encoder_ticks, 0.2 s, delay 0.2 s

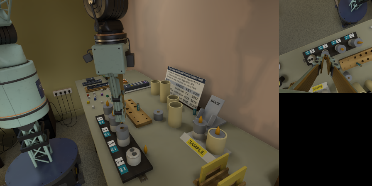R joints 59 47 98 0 36 -29, 453 -690 140, 0 1 -100, 50 87 1, 12. Torso joints 154. Base. Camera 324 -1138 430, 38 82 -42, 89 -44 -6
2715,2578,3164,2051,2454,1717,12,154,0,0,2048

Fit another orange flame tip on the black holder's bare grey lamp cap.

2714,2589,3173,2048,2427,1691,10,154,0,0,2048
